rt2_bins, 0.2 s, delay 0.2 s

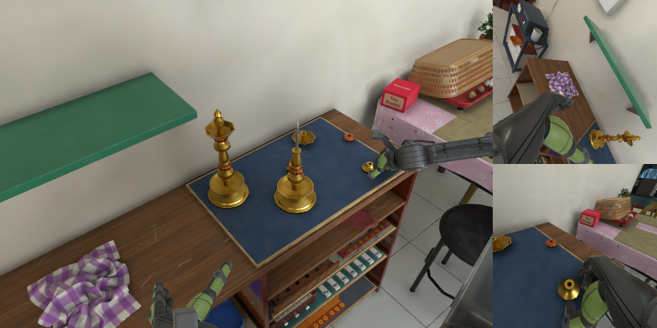R 452 -426 21, 47 11 -87, 20 -98 -1, 33, tips 15 14 109, 16 80 110, 7 43 74, -10 41 66, -22 39 59. L 406 301 332, 61 -76 -24, -64 -65 41, 96, tips 15 12 123, 21 -106 124, 4 -106 125, -13 -107 122, -28 -104 102. Base. Camera 110 454 841, 54 -52 -66, -74 -68 -6

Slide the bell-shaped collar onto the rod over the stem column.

0 129 129 127 128 128 128 182 129 132 127 129 123 126 128 128 128 128 128 128 128 128 128 126 129 128 128 128 128 0 128 128 128 128 128 128 128 128 128 128 128 128 128 128 128 128 128 128
